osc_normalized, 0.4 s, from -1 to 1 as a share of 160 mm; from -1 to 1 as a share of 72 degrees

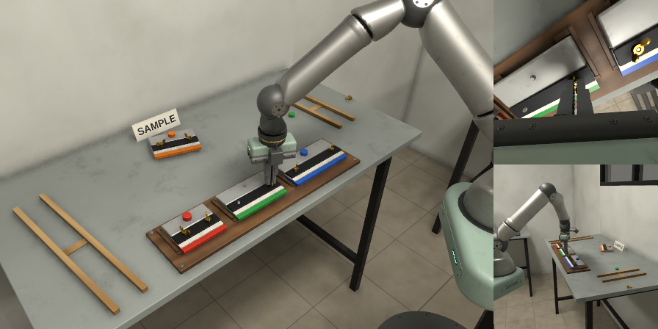R 568 -47 60, 0 0 -100, -91 -40 0, 3. Camera 481 813 768, 13 -78 -61, -99 -17 0

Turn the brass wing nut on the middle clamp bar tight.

[-0.001, 0.000, 0.006, 0.000, 0.000, 0.000, 0.35]
